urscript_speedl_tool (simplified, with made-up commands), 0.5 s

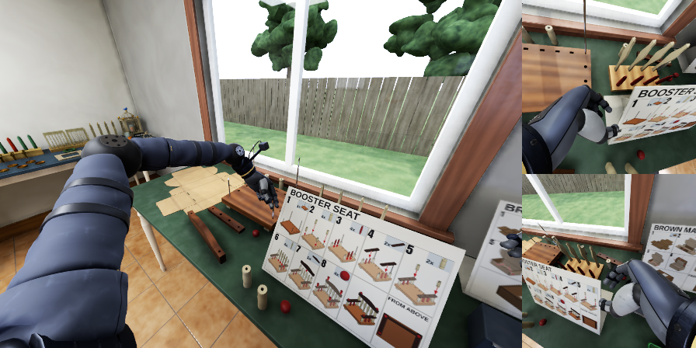R 444 260 202, -61 75 25, 55 18 81, 28, tips 15 25 124, 24 68 125, 6 68 125, -10 40 66, -21 39 59. L 45 382 501, 38 65 -65, -46 -48 -75, 15, tips 15 -26 124, 15 -68 126, 6 -43 75, -10 -40 66, -22 -39 60. Base. Head 31 28. Camera 584, 0 46 89, 100 0 0

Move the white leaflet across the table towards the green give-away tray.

right: speedl(in_tool([-0.117, 0.034, 0.157, 0.23, 0.15, 0.57]), a=5)
right: rq_move(181)
right: set_thumb([0.000, 0.000, 0.000])
right: set_index([0.000, 0.000, 0.000])
right: set_middle([0.000, 0.000, 0.000])
right: set_ring([0.000, 0.000, 0.000])
right: set_little([0.000, 0.000, 0.000])
left: speedl(in_tool([0.000, 0.000, 0.000, 0.00, 0.00, 0.00]), a=5)
left: rq_move(214)
left: set_thumb([0.000, 0.000, 0.000])
left: set_index([0.000, 0.000, 0.000])
left: set_middle([0.000, 0.000, 0.000])
left: set_ring([0.000, 0.000, 0.000])
left: set_little([0.000, 0.000, 0.000])
set_base([0.000, 0.000, 0.000])
set_head([0.00, 0.00])
